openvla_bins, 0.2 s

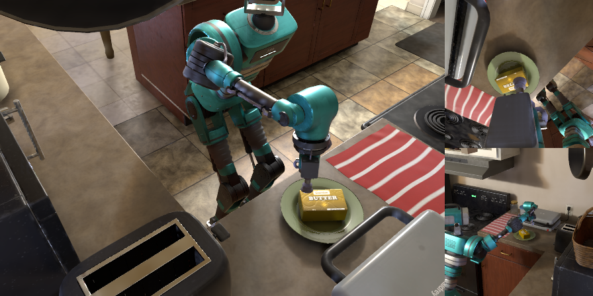R 172 85 802, 4 87 49, -99 -5 16, 40. Camera 754, 0 -72 -70

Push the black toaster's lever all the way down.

101 131 105 114 127 137 255
